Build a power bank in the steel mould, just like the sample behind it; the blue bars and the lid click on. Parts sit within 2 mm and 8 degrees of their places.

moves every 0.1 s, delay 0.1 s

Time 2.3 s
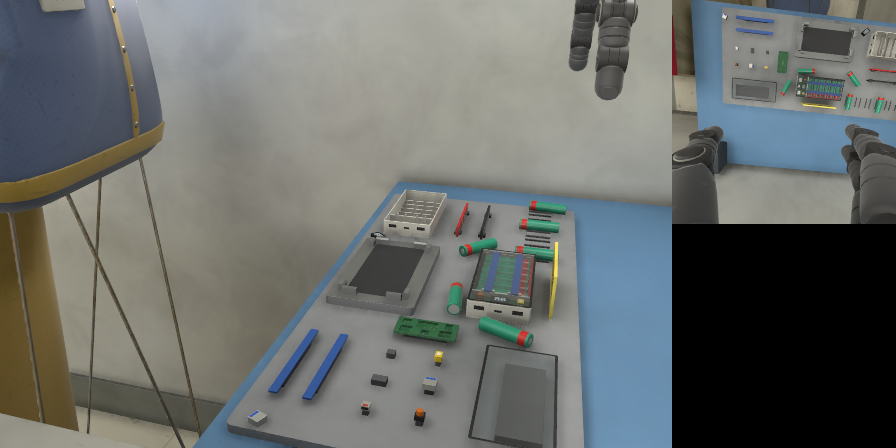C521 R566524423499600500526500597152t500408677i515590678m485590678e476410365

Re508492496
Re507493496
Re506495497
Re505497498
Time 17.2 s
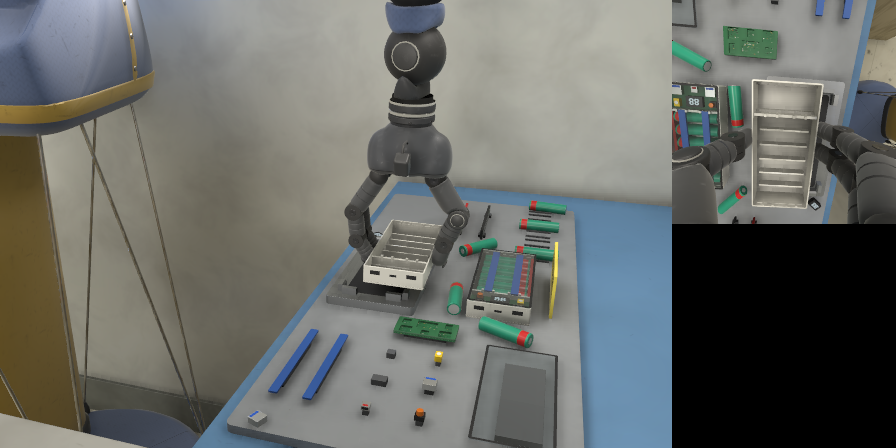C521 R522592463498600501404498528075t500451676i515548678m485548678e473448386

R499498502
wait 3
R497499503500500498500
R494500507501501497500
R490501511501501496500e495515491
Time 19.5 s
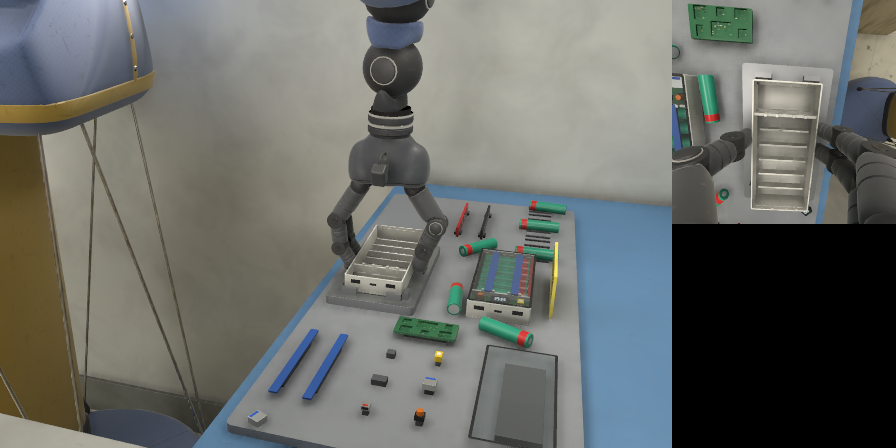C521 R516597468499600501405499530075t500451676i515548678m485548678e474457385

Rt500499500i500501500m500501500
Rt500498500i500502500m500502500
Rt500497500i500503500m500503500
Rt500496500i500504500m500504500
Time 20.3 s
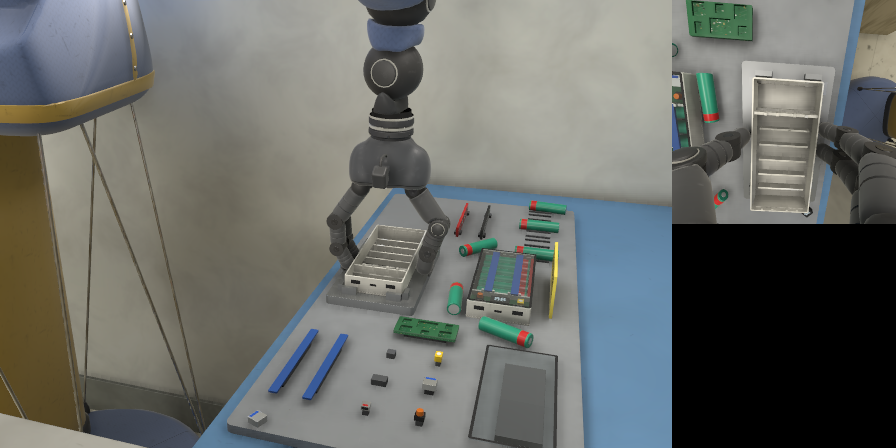C521 R517598468499600501404499530088t500444676i515555678m485554678e474458385

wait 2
Rt500505500i500492500m500495500
Ri500490497
Rt500505500i500495500m500495500
Rt500505500m500495500
Rt500505499i500501501m500495499
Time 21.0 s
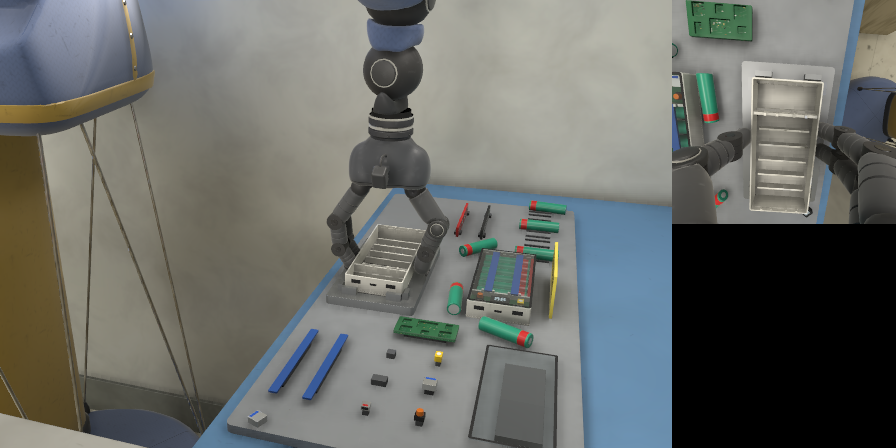C521 R517598468499600501405499530079t500448676i515549677m485551678e474458385

Rt500501500i500499500m500499500
Rt500504500i500495500m500497500
Rt500509500i500491500m500493500
Rt500512499i500489499m500490499
hold
R499499500t500513498i500489499m500490499
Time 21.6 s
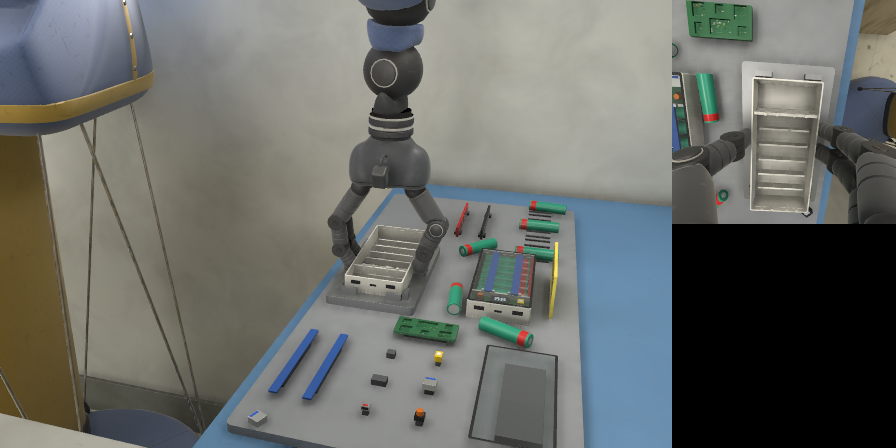C521 R517598468499600501405499530075t500450677i515548678m485548678e474458385

R499498499
R499498499
hold
R499500501499500501500
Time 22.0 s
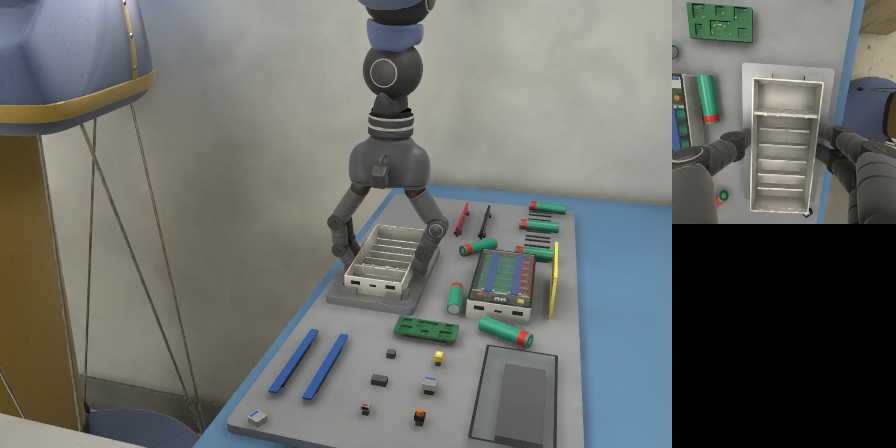C521 R516598468499600501404499530075t500451676i515548678m485548678e474458385

R500500501498500501500
R500501502497500501500
R500501502497500501500
hold
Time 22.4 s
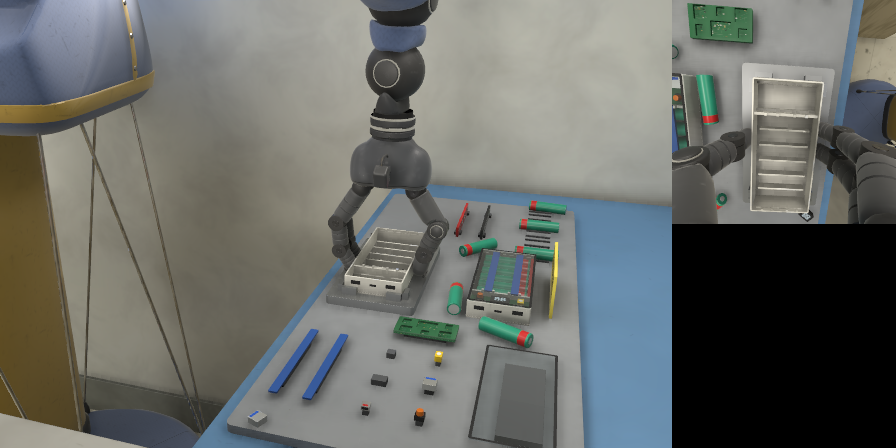C521 R517598468498600498405499530075t500451676i515548678m485548678e476457387

R500500502499500500500
R499500502499500500500
hold
hold
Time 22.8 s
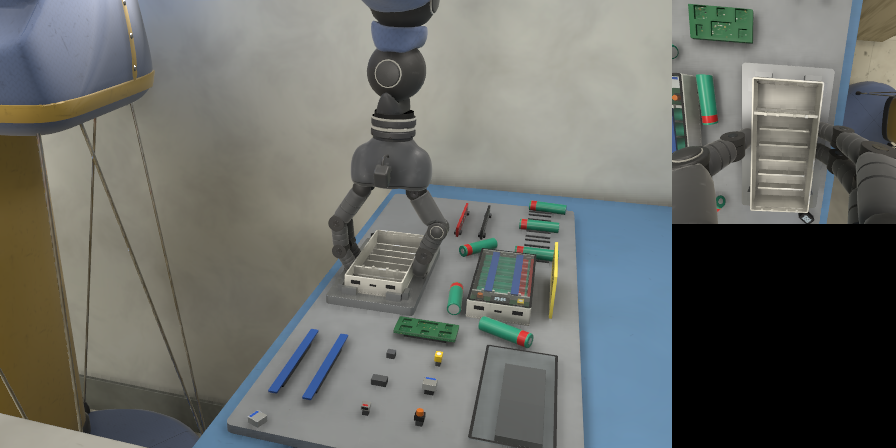C521 R517599468497600497405498530075t500451676i515548678m485548678e477457389

hold
hold
R500500502
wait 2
R500499502t500506500i500494500m500495500
Rt500499500i500499500m500499500
Rt500498500i500501500m500501500
Rt500497500i500503500m500503500
Rt500497500i500504500m500504500
Rt500493500i500507500m500507500
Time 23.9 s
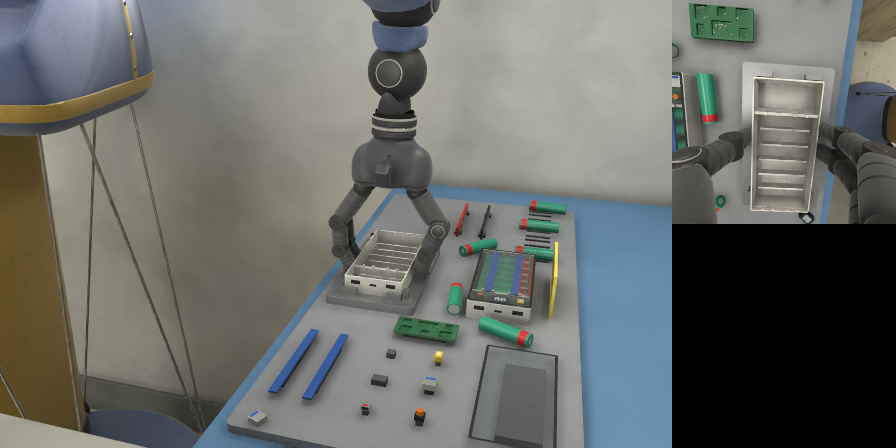C521 R517599469497600496404498530079t500448676i515551678m485550678e478457389

Rt500494500i500504500m500508500
Rt500496500m500507500
R498498501t500499500m500506500
hold
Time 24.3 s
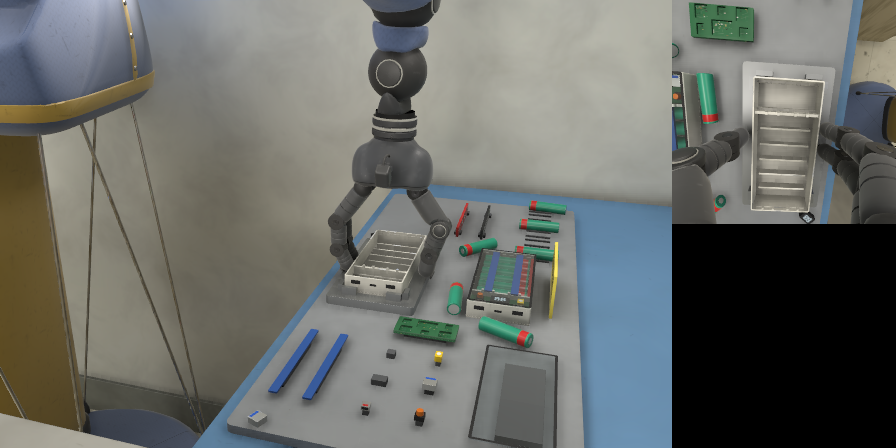C521 R517599469497600497405498530091t500443676i515556678m485557678e478457389

R499497501m500499500
R500496501m500497500
R500496501m500496500
R499495501
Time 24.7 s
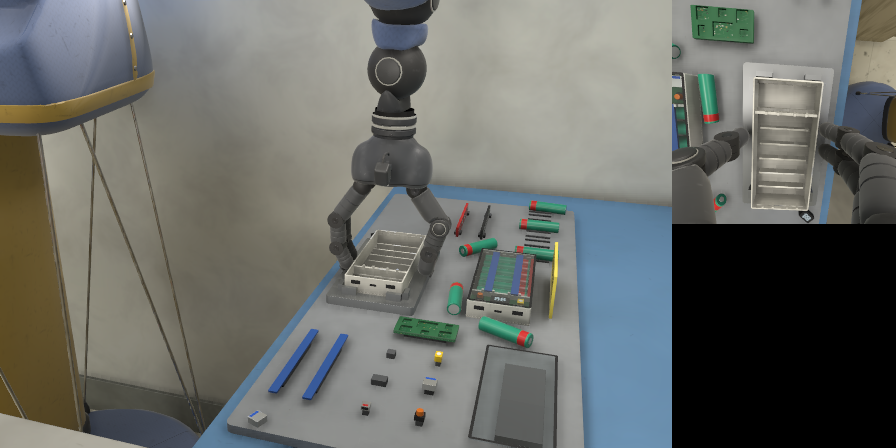C521 R517598469497600496405498530091t500443676i515556678m485558678e477457389

R499494501
R499491501e498494499
R499489502t500504500i500496500m500495500e499492501
R500484502t500512496i500488496m500488496
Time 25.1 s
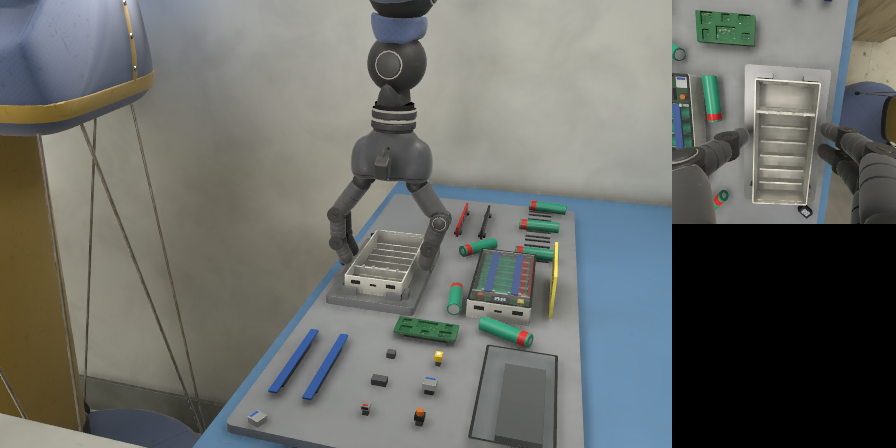C521 R517595468497600497405498530090t500443676i515556678m485556678e477455389

R501483503t500512495i500488495m500488494
R504487508t500512491i500488489m500487488
R507494513t500512488i500487485m500487486
R512498519500500500500t500512488i500489488m500488489
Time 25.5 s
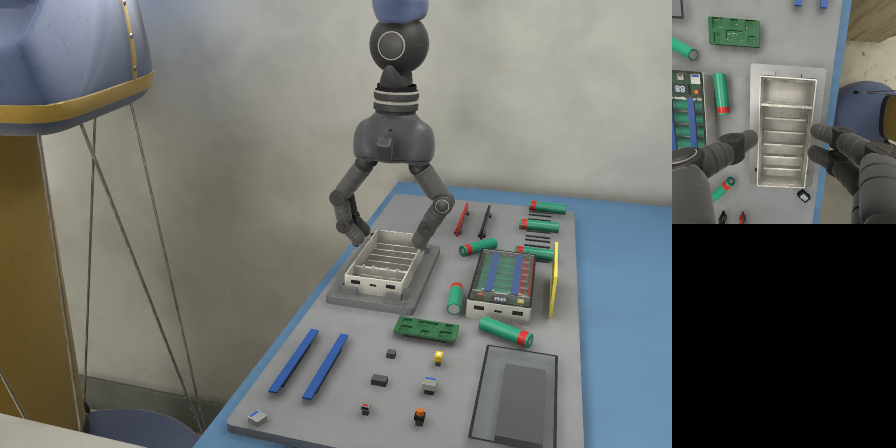C521 R518590471497600497405499530059t500458669i515540670m485539668e477451390

R515499524i500490493m500489494
R516498527t500504496i500491498m500491498e517502521
R516498527501500499500t500502499i500487500m500487500e516501522
R516498527t500503500i500488500m500489500
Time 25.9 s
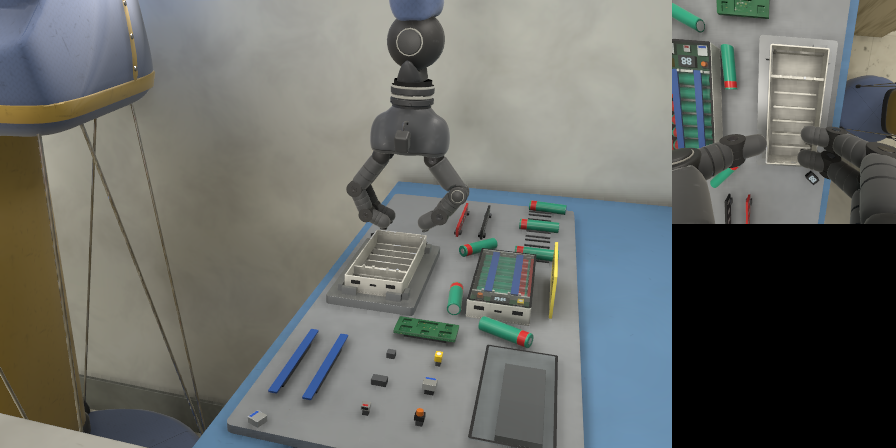C521 R524590480497600497405498530035t500469659i515527660m485526660e483452398

R517499527t500506500i500495500m500495500
R517499527t500512500i500496500m500497500
R517499528t500501499i500499499m500499499
R516498528501500499500t500501498i500495498m500495498
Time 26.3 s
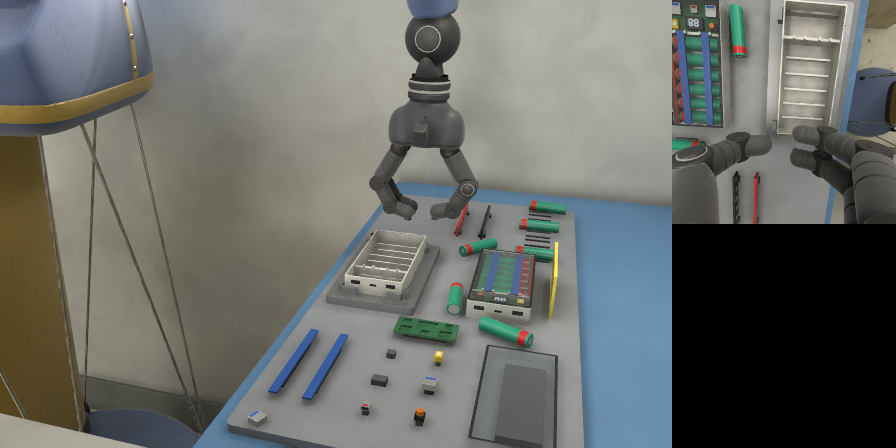C521 R532590491498600498405499530018t500477659i515518660m485518660e490453408

R516499527t500504500i500499500m500499500
R517498526t500505501e513503523
R517499527500500499500t500505501e513502524
R516499527t500501499i500499499m500499499e512503523
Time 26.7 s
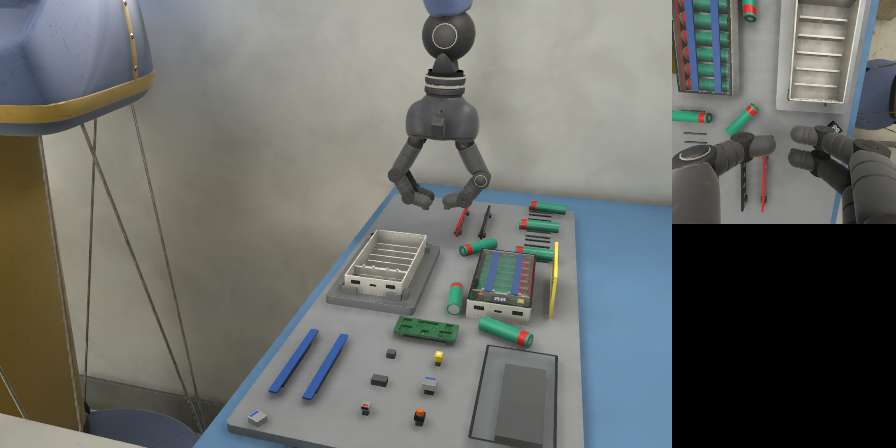C521 R539590502498600498405499530014t500480659i515516660m485516660e496454418

R516499527501500499500t500503497i500496498m500497498e511504523
R516498527t500501500i500501500m500501500e510504522
R516499527t500501501i500501501m500501501
R516499526500500499500i500502501
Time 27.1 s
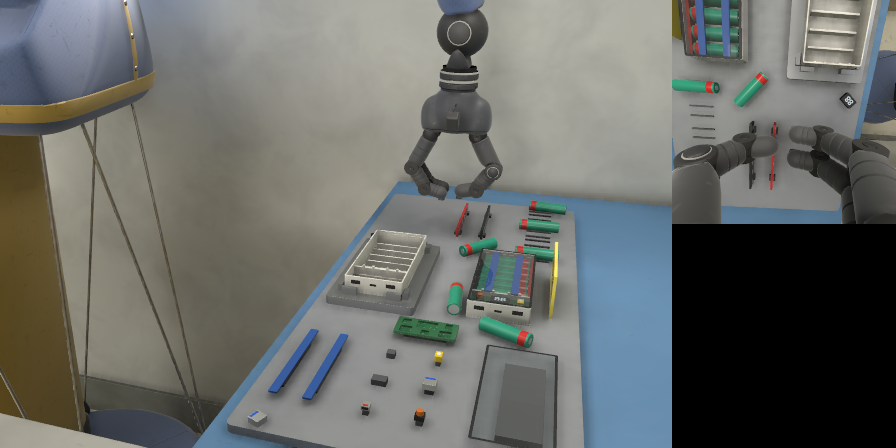C521 R546590514499600499405499530011t500482657i515515659m485515659e501455428

R516500525501500498500
R512504520
R508510514
R504511509
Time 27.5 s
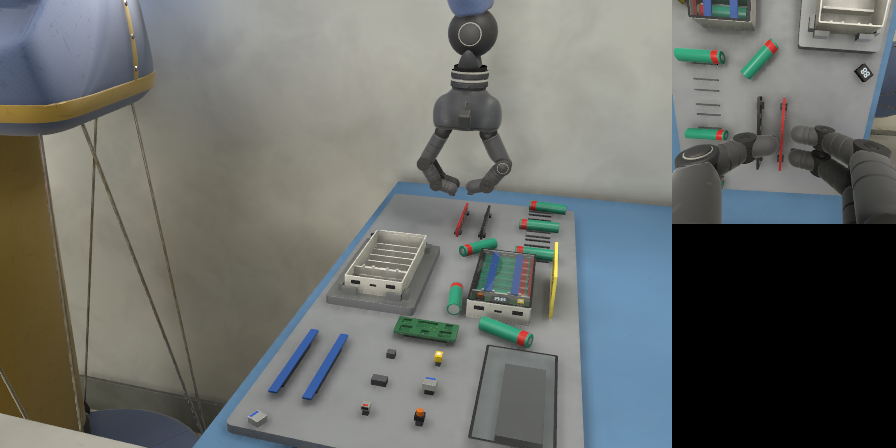C521 R553591523500600500405500530012t500482658i515516660m485516660e504457437

R501510505
R500505502
hold
hold
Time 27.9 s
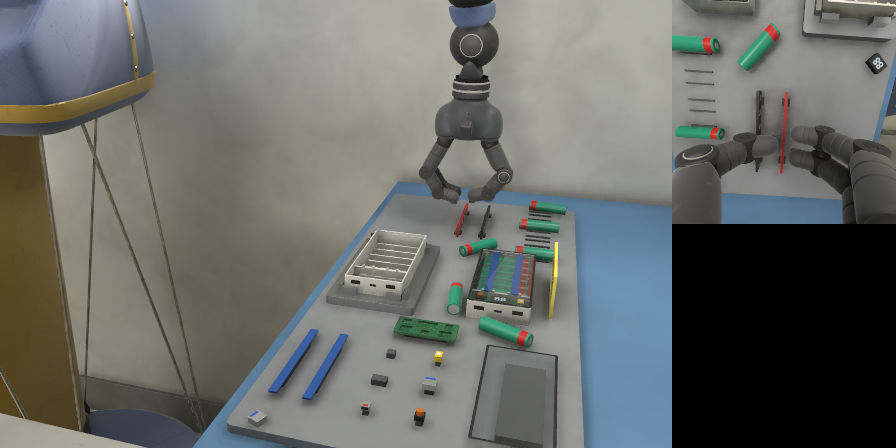C521 R554595524500600500405500530012t500482658i515516660m485516660e505461440

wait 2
R500502503
R501506505
R501512506
R500515504
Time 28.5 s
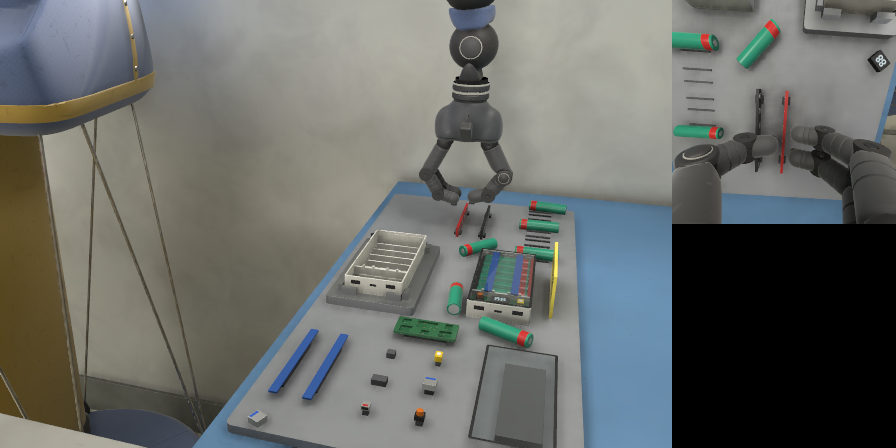C521 R554596525500600500405500530012t500482658i515516660m485516660e506462441

R499514502
R499509501
hold
R499500501
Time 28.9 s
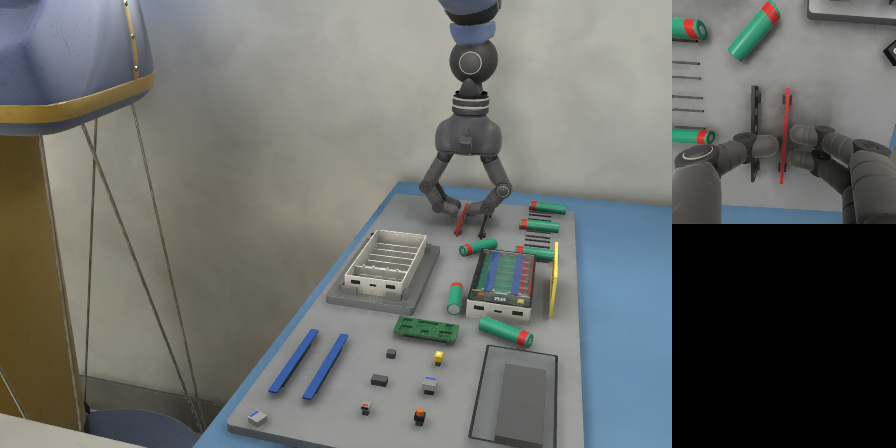C521 R554602526500600500405500530012t500482658i515516660m485516660e507466442

Rt500504500i500496500m500496500
Rt500505500i500495500m500495500
Rt500505500i500495500m500495500
Rt500504500i500495500m500495500
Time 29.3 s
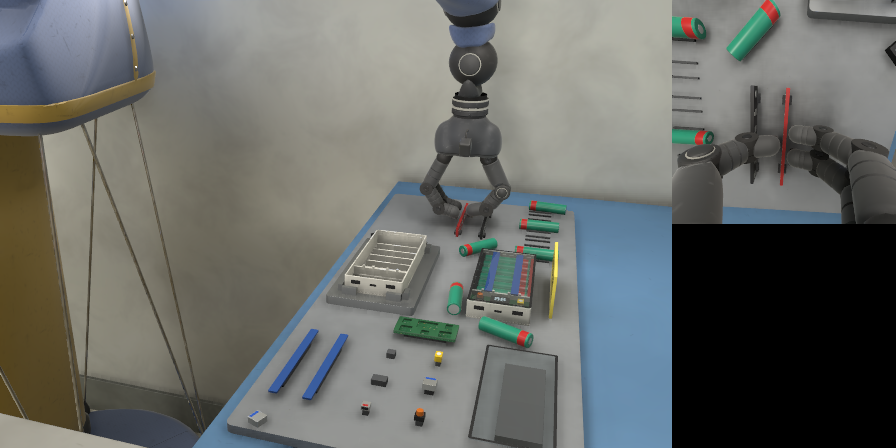C521 R554603526500600500405500530008t500484658i515515660m485514660e507466442

Rt500503500i500495500m500495500
Rt500503500i500496500m500496500
Rt500499500i500499500m500499500
Rt500501499i500499499m500499499
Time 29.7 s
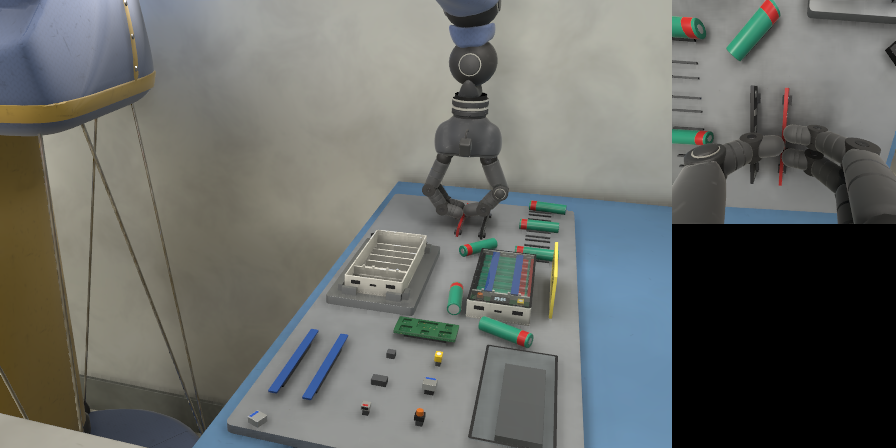C521 R554603526500600500405500530000t500488659i515509660m485509660e507466442

Rt500503497i500498498m500498498
Rt500504498i500497498m500497498
hold
R499498501
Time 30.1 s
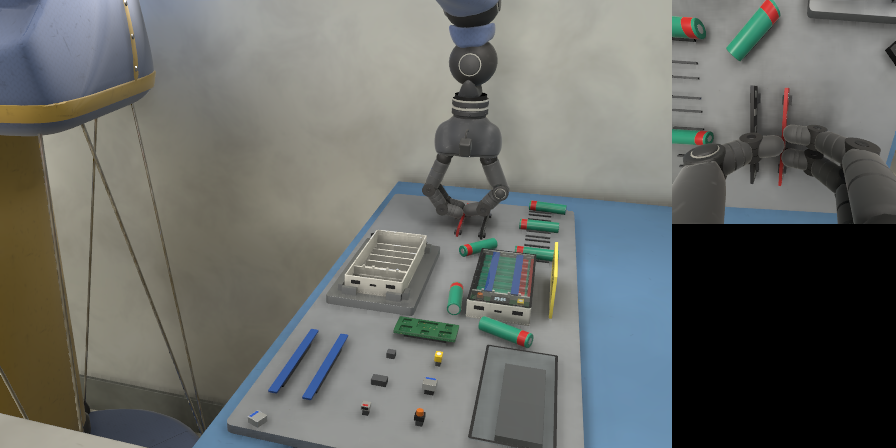C521 R554603526500600500405500530000t500488658i515508660m485508660e507466442

R499494501e501497504
R499488501e500493502
R497479497e497487494
R493473491500500498500e493483484
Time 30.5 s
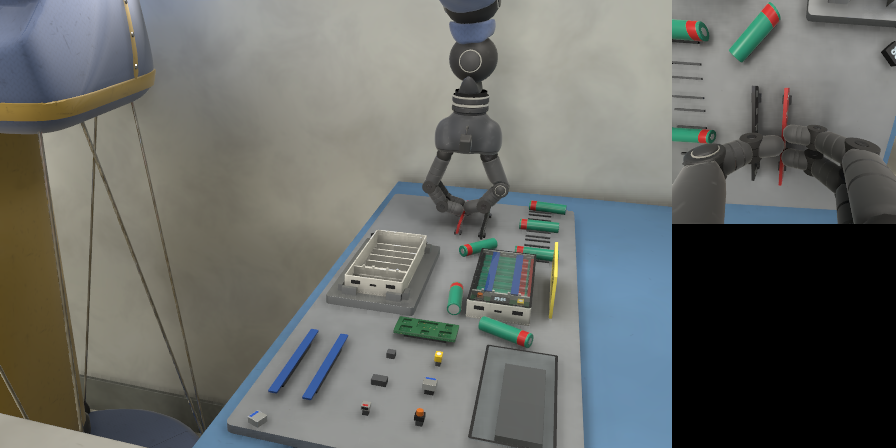C521 R554601526500600500405500530000t500488659i515508660m485508660e507464442

R487472478500500496500e488479471
R479480466500500495500
R473488455500500493500
R470495450499501491500
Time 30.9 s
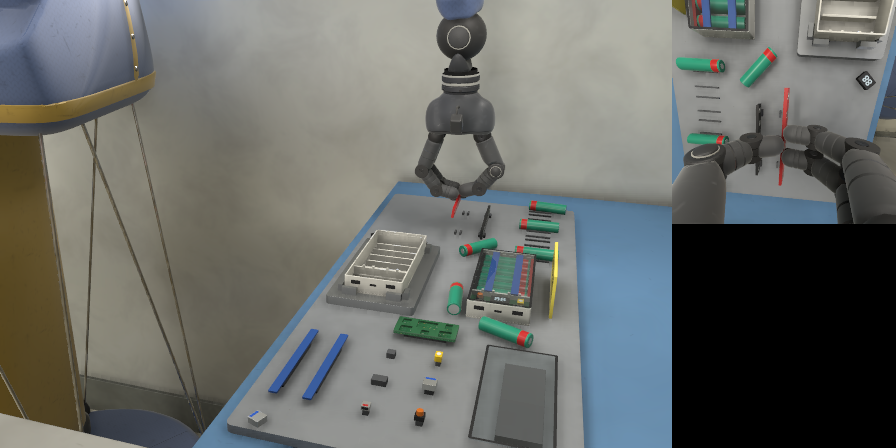C521 R549591517506600500405505530000t500488659i515508660m485508660e501456430

R468499447499501491500e470496443
R468500448500500492500e467498444
R468499448500500492500e463499443
R470498451499500492500e462503446
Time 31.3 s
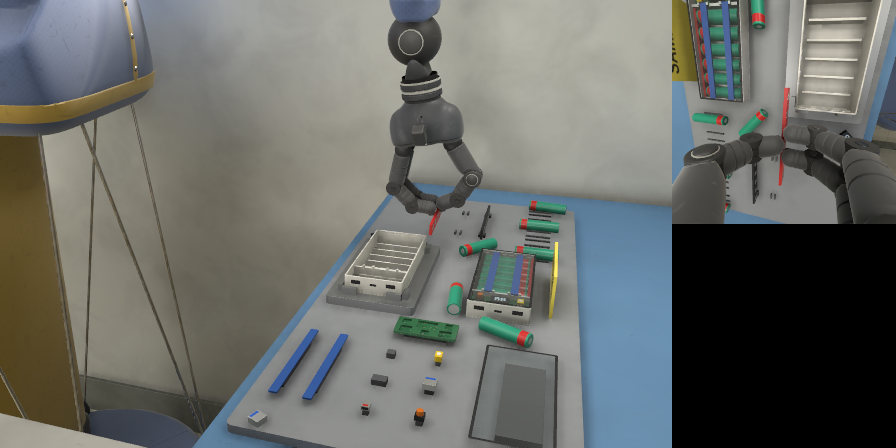C521 R537590495519598500406518530000t500488659i515508660m485508660e489453406

R475499460499500494500e467505457
R482501472500500495500e474504469
R490503485
R495505495
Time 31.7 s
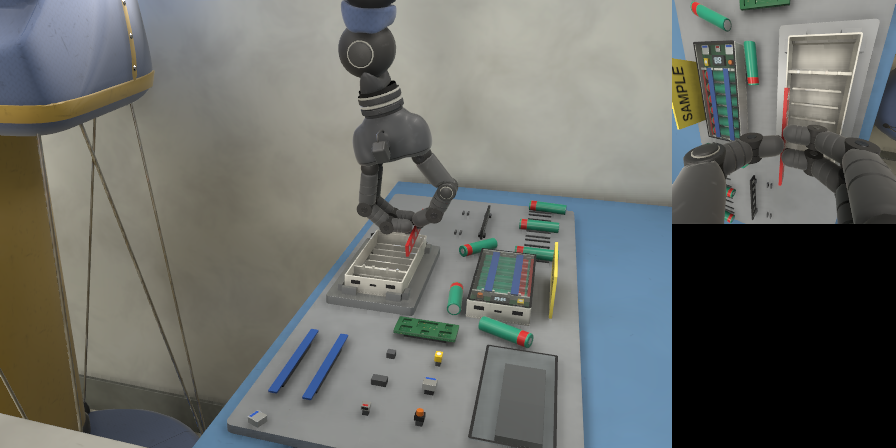C521 R527590477529596500409528530000t500488659i515508660m485508660e476453388

R499504500499500500500
hold
hold
hold
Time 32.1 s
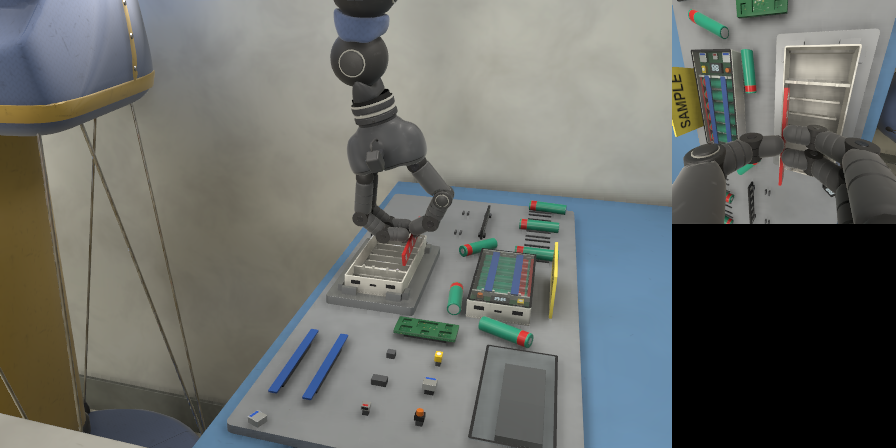C521 R526592475530596499409528530000t500488659i515508660m485508660e475455387

hold
hold
hold
R499501501
R498504501
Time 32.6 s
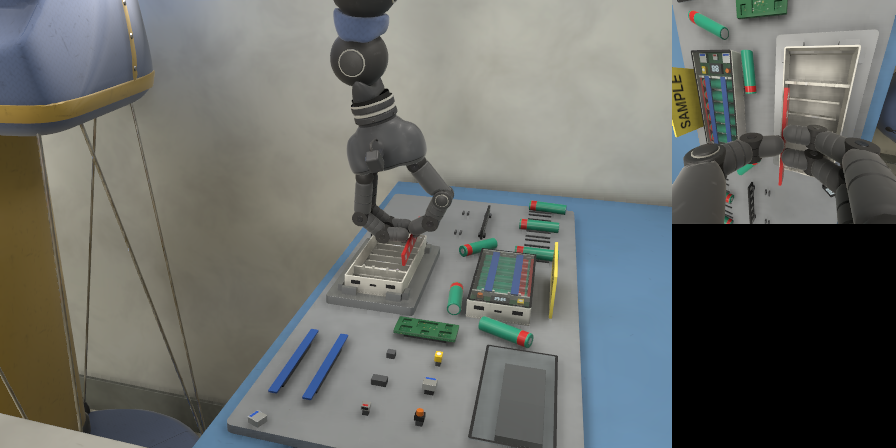C521 R526592475530596499409528530000t500488659i515508660m485508660e474455387

R498506501
R499505500
R500503498
R500500496500501499500
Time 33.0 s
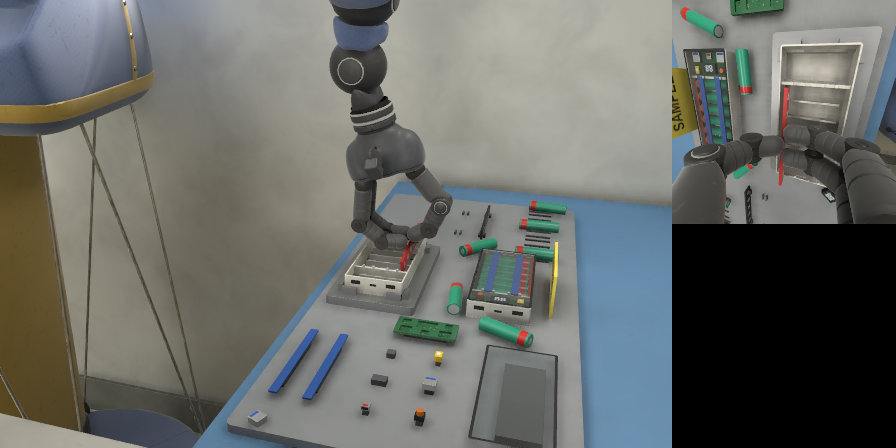C521 R526595475529596499409528530000t500488659i515508660m485508660e475457387

R501499497
R503500499499501500500
R503501500497501501500
R502501501496501502500
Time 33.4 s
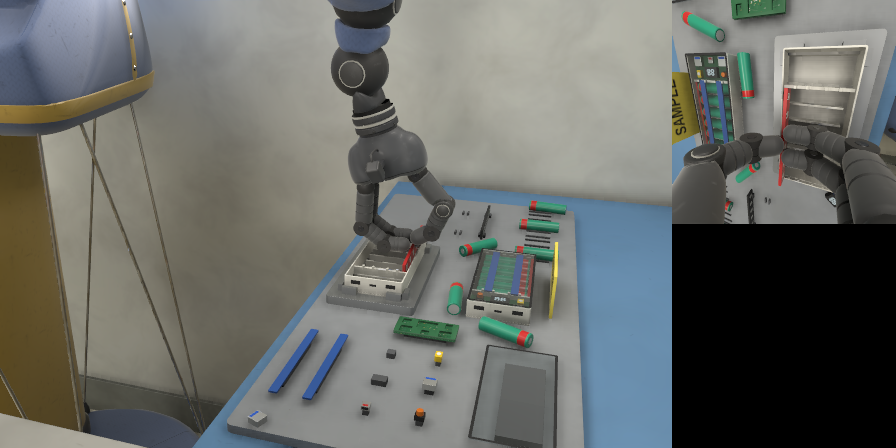C521 R527595474530595498409529531000t500488659i515508660m485508660e475457386

R500501502496500502500
R500502502497499503500
R500502501498500503500
R500502502499500502500i500498500m500498500
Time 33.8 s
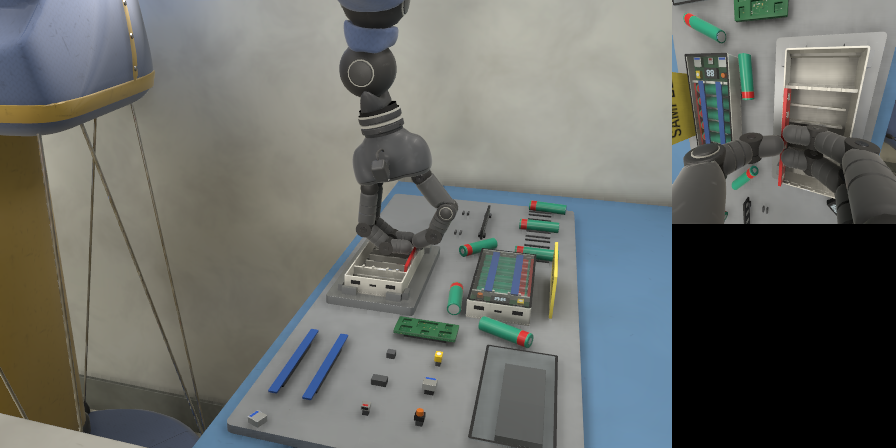C521 R527596473527596494408527530000t500488659i515508660m485508660e478456391

Rt500501499i500499500m500499500
R499500501500500501500t500499500i500501500m500501500
Rt500497500i500502500m500502500
Rt500496500i500504500m500504500
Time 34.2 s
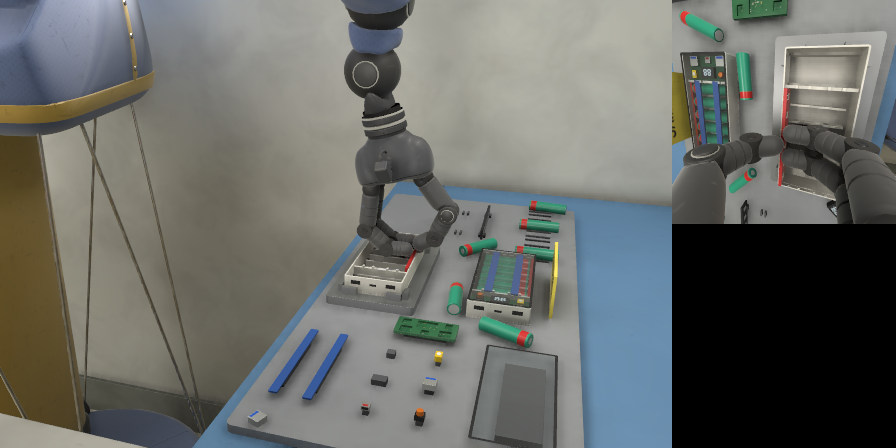C521 R527597474524597493408525530000t500488659i515508660m485508660e480457392

Ri500506500m500506500
hold
hold
hold
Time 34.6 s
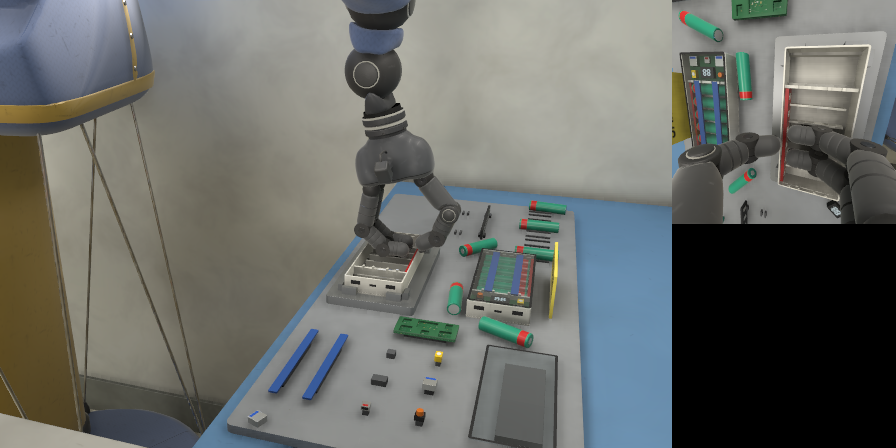C521 R527598474524597493408525530007t500484659i515514660m485514660e480457392

hold
R499494501
R500489502t500498499i500502500m500502500
R503486506
R508486512500500501500t500498500e505491508
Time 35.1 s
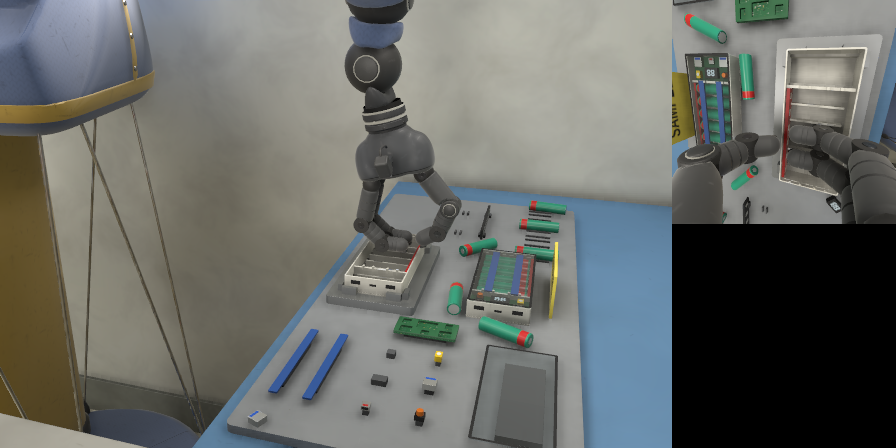C521 R527595474524597494408525530009t500483659i515515660m485515660e479456392

R517491524501500504500e515495520
R526496535501500506500e524500532
R533499544501500506500e529505540
R536499548502500507500e530506546
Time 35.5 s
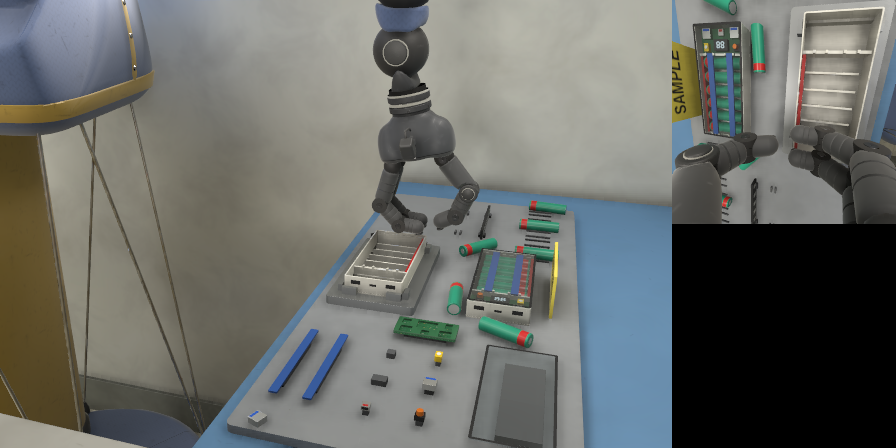C521 R536592485518598495406519530012t500482659i515516660m485516660e486453401

R537498550502500507500
R537498550502499507500
R537498550502499506500
R535499547502500506500e522511549
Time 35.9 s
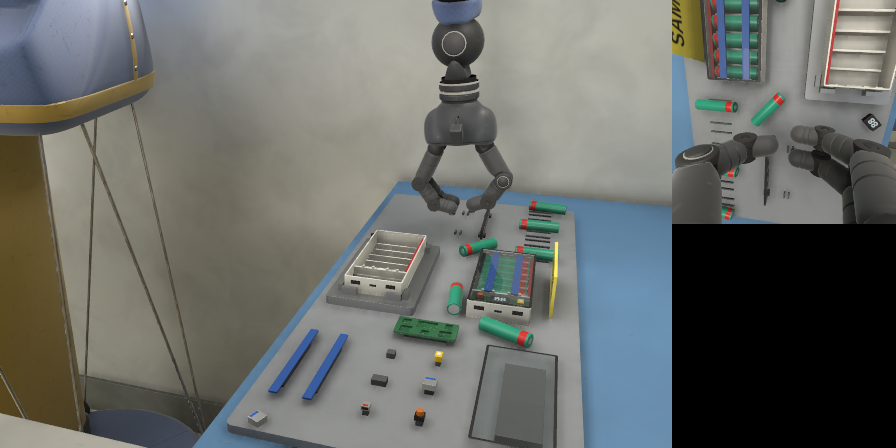C521 R551592506507600498405508530012t500482659i515516660m485516660e498456421

R528500539502500505500e517509542
R521502528501500503500
R511505515
R504507507501500500500
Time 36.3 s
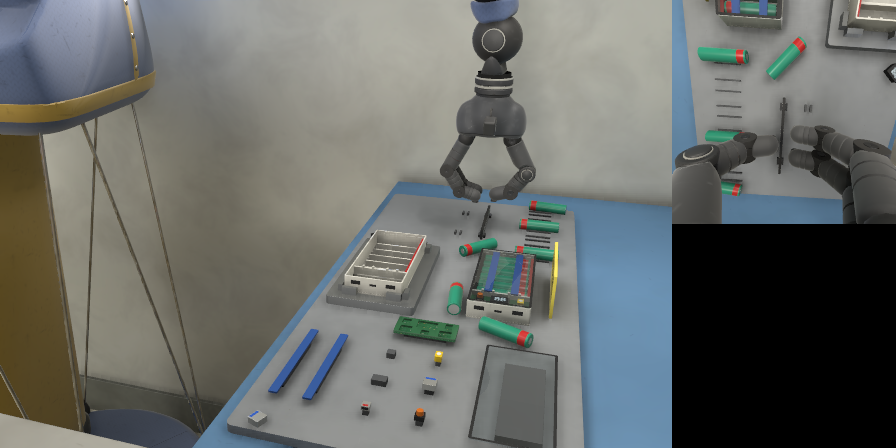C521 R562593520500600499405500530012t500482659i515516660m485516660e505459440

R500505502
hold
hold
hold
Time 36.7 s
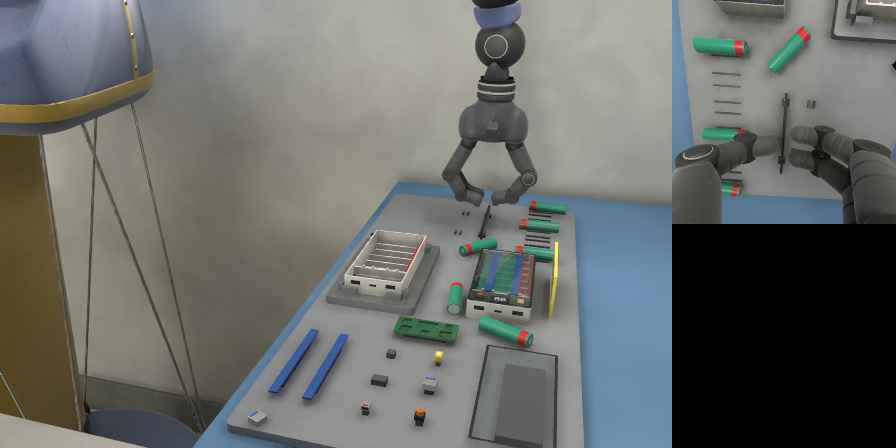C521 R563595521500600500405500530012t500482659i515516660m485516660e506461442

hold
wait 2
R499499500
hold
R499499500
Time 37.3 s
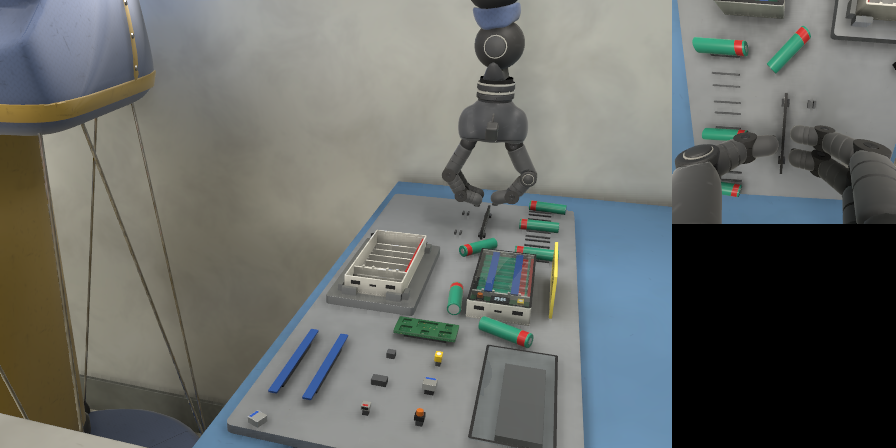C521 R563595521500600500405500530012t500482659i515516660m485516660e506461441

hold
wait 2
R500502503
R501506506
R501512506
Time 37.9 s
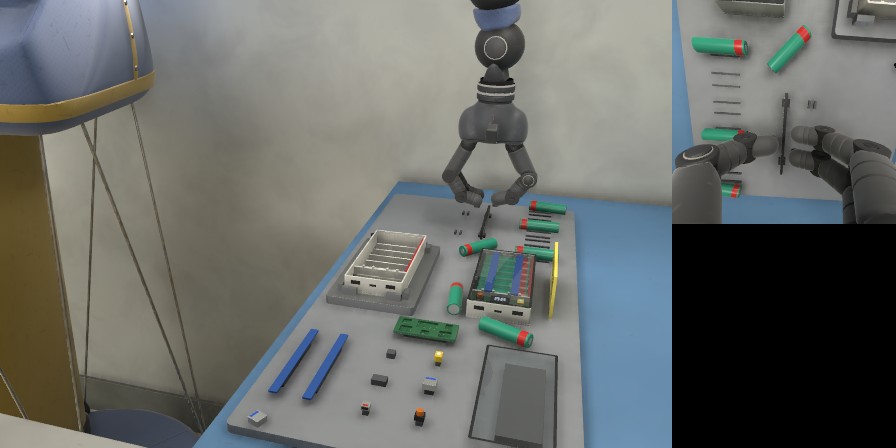C521 R563596521500600500405500530012t500482659i515516660m485516660e506462441

R501515504
R500513502
R500508501
R499504501
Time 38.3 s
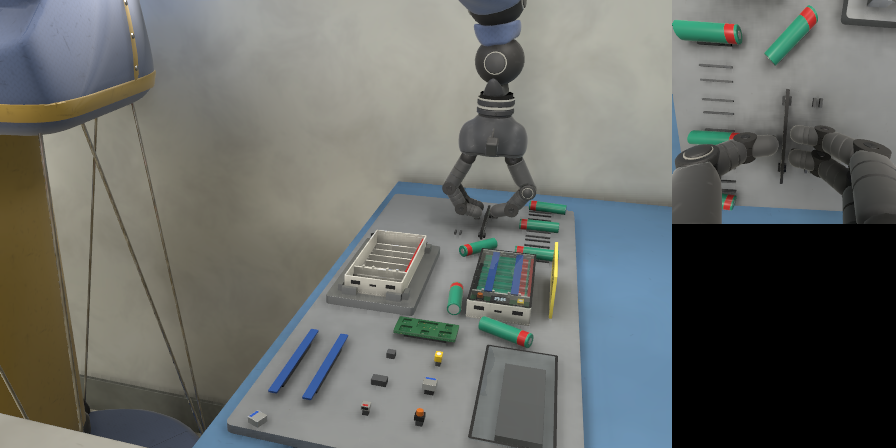C521 R564602522500600500405500530012t500482659i515516660m485516660e507466444

hold
hold
Rt500505500i500496500m500496500
Rt500506500i500495500m500495500
Ri500495500m500495500
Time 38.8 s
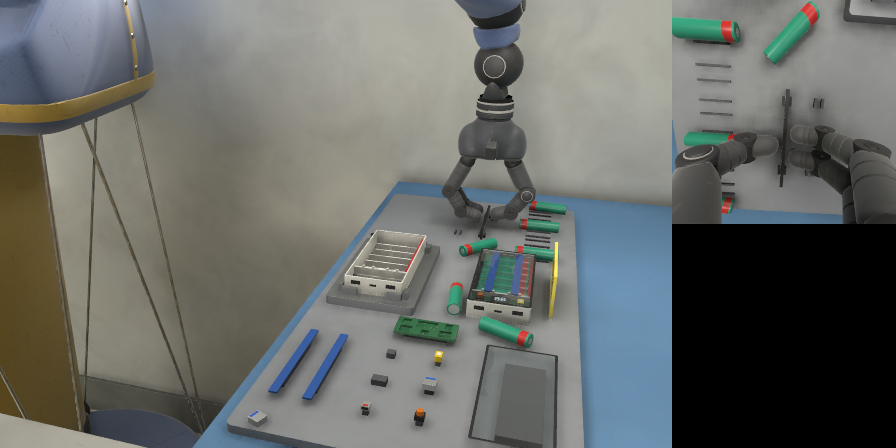C521 R564603522500600500405500530010t500483659i515516660m485516660e507467444

Rt500504500i500495500m500495500
Rt500504500i500495500m500495500
Rt500504500i500496500m500496500
Rt500501499i500499499m500499499
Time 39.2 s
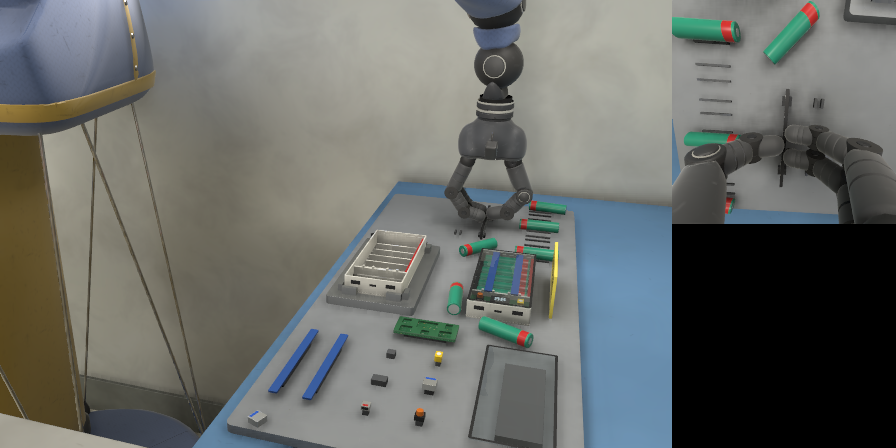C521 R564603522500600500405500530000t500489659i515509660m485509660e507467444

Rt500502497i500498498m500498498
Rt500503497i500497498
Rm500497499
hold
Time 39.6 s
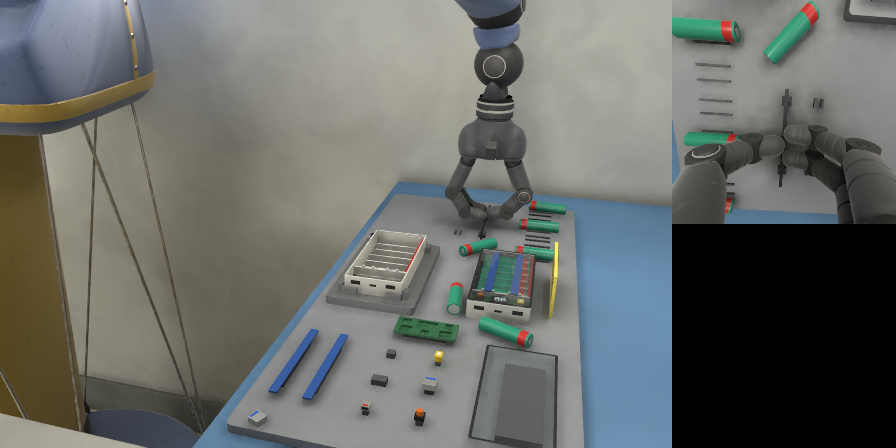C521 R564603522500600500405500530000t500489659i515509660m485509660e507467444

R500498501
R500494501
R499488500
R496479498
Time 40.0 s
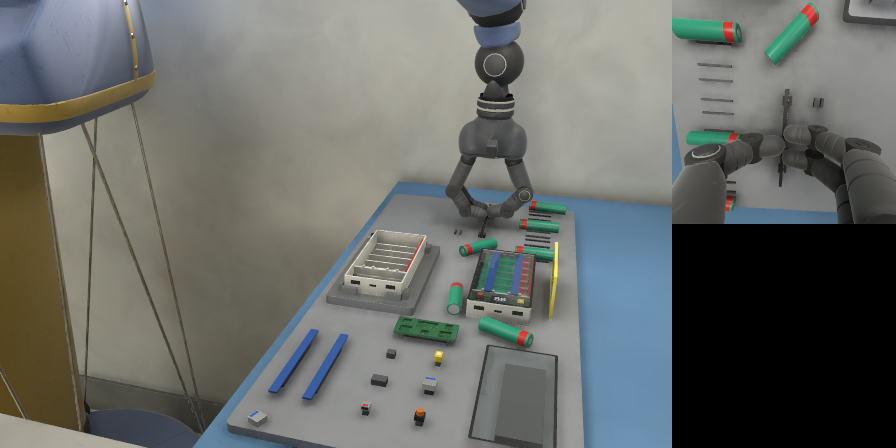C521 R564602522500600500405500530000t500489659i515509660m485509660e507467444

R491472494500500501500e496482492
R482469486501500502500
R472473477502500503500
R463482468503500505500
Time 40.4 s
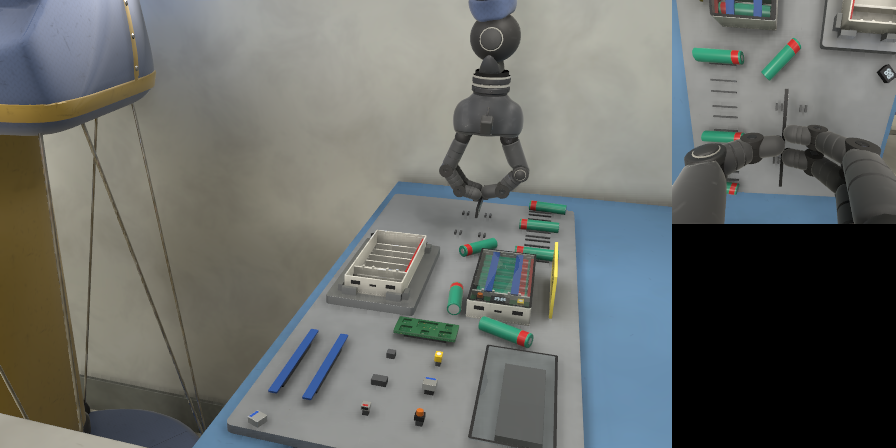C521 R560592519499600501405499530000t500489659i515509660m485509660e505459438

R456491463504500506500
R454497462504500506500e476500449
R454499461504500506500
R454499462504500506500
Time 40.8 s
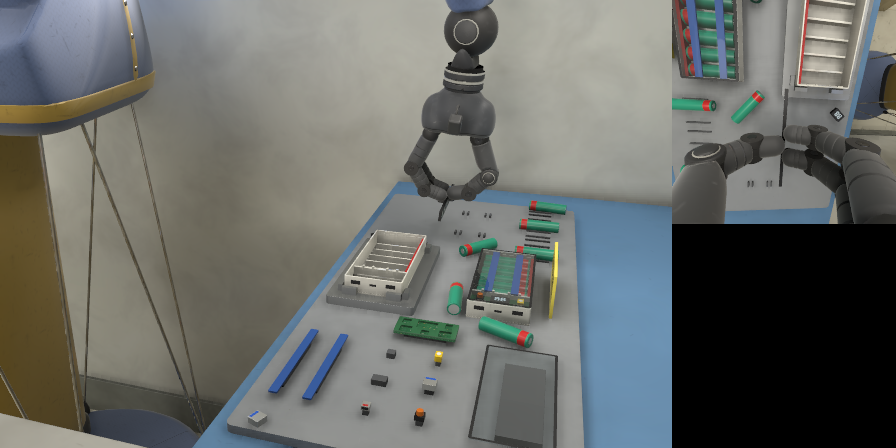C521 R543588504493600506405492530000t500489659i515509660m485509660e496456417

R453499461504500507500
R454499462504500507500e468504454
R457500465503500506500e469503459
R465503472503500505500e474505468
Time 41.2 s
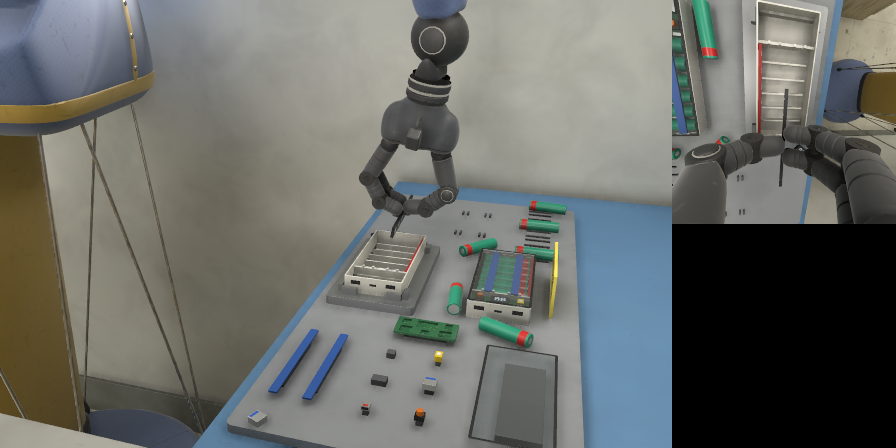C521 R522587486485598513406482529000t500489658i515509660m485509660e482457396

R474507480502500504500
R486509489
R495509496
R499506501
